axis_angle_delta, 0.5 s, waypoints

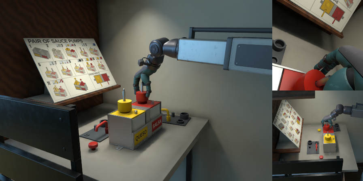R 742 -246 171, -1 -1 -100, 85 -52 0, 61, tips 15 9 122, 24 86 123, 6 86 123, -9 32 78, -18 32 70. Base. Camera 386 603 388, 40 -89 -22, -91 -41 -3

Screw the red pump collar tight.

position: 0.0 0.1 0.1; rotation: 0.00 0.00 1.00 58.5; thumb: 0.0 0.0 0.0; middle: 0.0 0.0 0.0; ring: 0.0 0.0 0.0; little: 0.0 0.0 0.1
base: 0.0 0.0 0.0
